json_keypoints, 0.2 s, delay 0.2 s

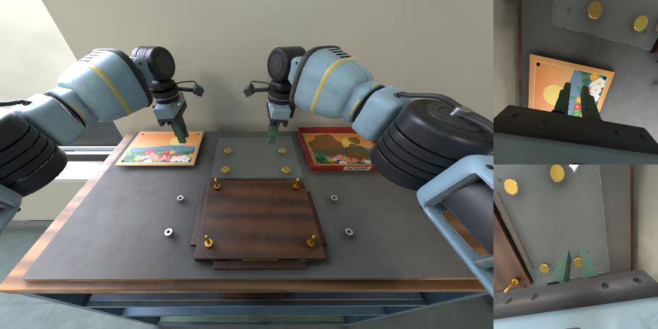R 681 -78 75, 1 9 -100, 100 1 1, 20. L 684 200 75, -1 -8 -100, -100 1 1, 20. Base. Head 0 44. Camera 219 -1 401, 72 0 -69, 0 -100 0
{"right": {"points": [679.9, -88.3, 195.0, 660.5, -78.1, 75.3, 700.6, -77.9, 75.5]}, "left": {"points": [684.8, 210.2, 194.6, 663.9, 200.6, 75.1, 704.0, 200.1, 74.9]}, "base": [0.0, 0.0, 0.000], "head": [-0.001, 0.768]}

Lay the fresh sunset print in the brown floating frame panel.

{"right": {"points": [680.1, -87.8, 194.8, 660.7, -77.6, 75.2, 700.8, -77.4, 75.4]}, "left": {"points": [685.0, 210.7, 194.2, 664.1, 201.0, 74.8, 704.2, 200.6, 74.5]}, "base": [-0.9, 68.3, 0.000], "head": [-0.003, 0.768]}
